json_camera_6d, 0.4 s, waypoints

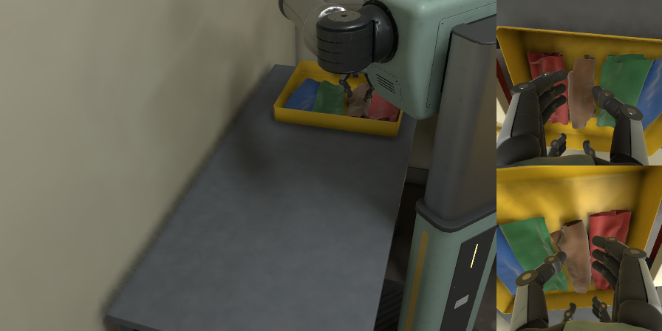R 420 -336 1843, 11 79 60, 93 13 -34, 40, tips 0 -30 145, 23 28 147, 0 28 146, -23 28 147. L 366 -240 1732, 12 80 59, -93 -12 34, 40, tips 0 29 145, 23 -28 147, 0 -28 147, -23 -28 147. Base. Camera 998, -7 -79 -61
{"right": {"position": [0.420, -0.336, 1.843], "rotation": [0.345, -0.599, 0.722, 0.932, 0.130, -0.338], "gripper": 0.040, "thumb": [0.000, -0.030, 0.145], "index": [0.023, 0.028, 0.147], "middle": [0.000, 0.028, 0.146], "ring": [-0.023, 0.028, 0.147]}, "left": {"position": [0.366, -0.240, 1.732], "rotation": [-0.347, 0.591, -0.728, -0.931, -0.121, 0.345], "gripper": 0.040, "thumb": [0.000, 0.029, 0.145], "index": [0.023, -0.028, 0.147], "middle": [0.000, -0.028, 0.147], "ring": [-0.023, -0.028, 0.147]}, "base": [0.000, 0.000, 0.000]}

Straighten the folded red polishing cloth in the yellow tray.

{"right": {"position": [0.481, -0.323, 1.823], "rotation": [0.345, -0.597, 0.724, 0.932, 0.126, -0.340], "gripper": 0.041, "thumb": [0.000, -0.031, 0.145], "index": [0.023, 0.028, 0.147], "middle": [0.000, 0.028, 0.146], "ring": [-0.023, 0.028, 0.147]}, "left": {"position": [0.428, -0.229, 1.713], "rotation": [-0.347, 0.590, -0.729, -0.930, -0.119, 0.347], "gripper": 0.040, "thumb": [0.000, 0.030, 0.145], "index": [0.023, -0.028, 0.146], "middle": [0.000, -0.029, 0.147], "ring": [-0.023, -0.028, 0.147]}, "base": [0.000, 0.000, 0.000]}
